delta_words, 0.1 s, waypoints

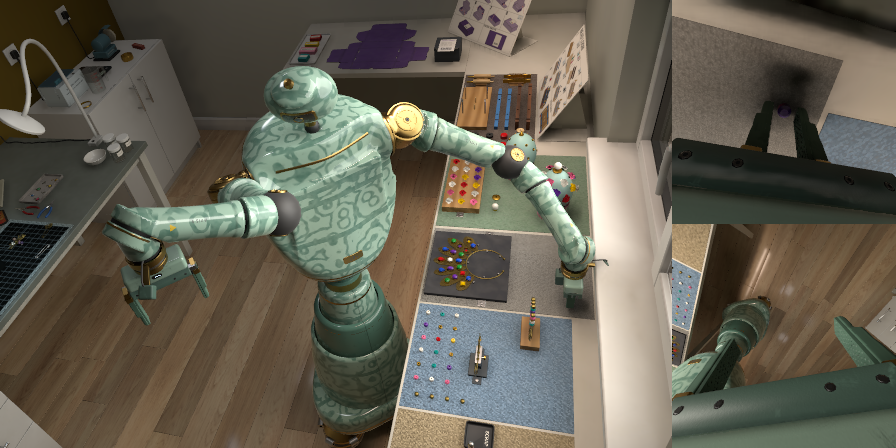R -452 812 694, 0 100 0, -90 0 -44, 110. L 452 1376 1035, 3 100 -1, -26 0 -97, 25. Base. Camera 1397, -11 68 72, 99 16 0

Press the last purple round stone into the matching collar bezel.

R right 0 tipaway 0 L down 3 cw 1 B500500500
